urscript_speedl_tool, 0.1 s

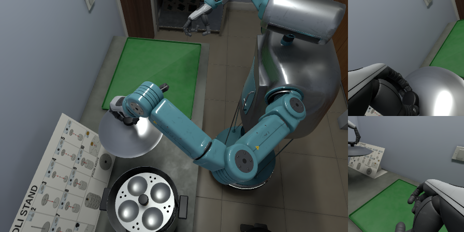R 87 730 851, 1 84 -55, -100 0 -3, 29, tips 17 17 107, 16 77 108, 6 44 74. L -165 666 394, 0 100 0, 88 0 -47, 28, tips 15 -23 124, 22 -66 126, 4 -67 125. Base. Camera 989, -2 86 52, 100 2 0

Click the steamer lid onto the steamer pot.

speedl(in_tool([0.000, 0.000, 0.000, 0.00, 0.00, 0.00]), a=5) # right
rq_move(178) # right
set_thumb([0.000, 0.000, 0.000]) # right
set_index([0.000, 0.000, 0.000]) # right
set_middle([0.000, 0.000, 0.000]) # right
speedl(in_tool([-0.176, 0.154, -0.027, 0.03, 0.01, 0.19]), a=5) # left
rq_move(219) # left
set_thumb([0.000, 0.000, 0.000]) # left
set_index([0.000, 0.000, 0.000]) # left
set_middle([0.000, 0.000, 0.000]) # left
set_base([0.000, 0.000, 0.00])
